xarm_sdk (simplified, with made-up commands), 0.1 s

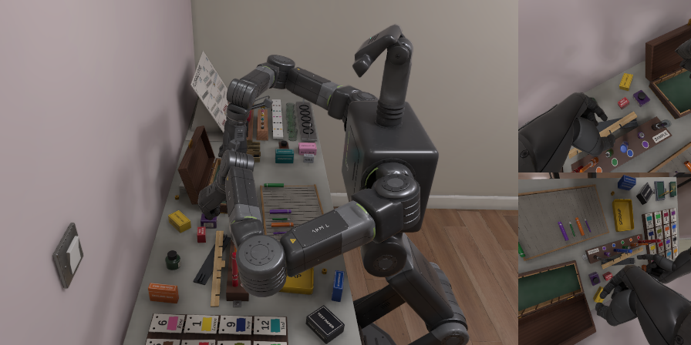R 427 -176 257, 50 -44 -74, -33 70 -64, 2, tips 15 33 123, 16 56 124, 6 43 73, -10 40 65, -21 39 58. L 429 4 177, -25 -27 -93, -97 4 25, 17, tips 15 -25 124, 15 -69 125, 6 -44 75, -10 -40 66, -21 -39 60. Base. Camera 310 999 980, 1 -83 -56, -100 -2 2
right.set_servo_cartesian([427.1, -175.7, 256.7, -139.5, 11.9, -144.6])
right.set_gripper_position(18)
right.move_thumb(15.5, 32.6, 123.4)
right.move_index(16.3, 55.9, 123.7)
right.move_middle(6.5, 43.4, 73.0)
right.move_ring(-9.7, 40.3, 64.8)
right.move_little(-21.5, 39.3, 58.1)
left.set_servo_cartesian([428.5, 4.5, 176.5, 164.9, -15.6, -88.2])
left.set_gripper_position(150)
left.move_thumb(14.7, -24.6, 124.5)
left.move_index(15.1, -69.0, 125.3)
left.move_middle(6.5, -43.9, 74.6)
left.move_ring(-10.1, -40.0, 66.4)
left.move_little(-21.2, -38.7, 59.8)
base.move(0.0, 0.0, 0.0)

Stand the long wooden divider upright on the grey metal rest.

right.set_servo_cartesian([433.4, -199.3, 255.2, -135.3, 10.9, -140.3])
right.set_gripper_position(0)
right.move_thumb(14.5, 30.6, 123.4)
right.move_index(15.3, 60.9, 124.7)
right.move_middle(6.5, 43.5, 74.0)
right.move_ring(-9.7, 40.2, 65.8)
right.move_little(-21.5, 39.3, 60.1)
left.set_servo_cartesian([449.4, 1.0, 118.1, 167.5, -12.5, -86.9])
left.move_thumb(14.9, -24.5, 124.5)
left.move_index(15.0, -69.2, 125.3)
left.move_middle(6.4, -43.8, 74.6)
left.move_ring(-10.1, -40.1, 66.4)
left.move_little(-20.9, -38.6, 59.9)
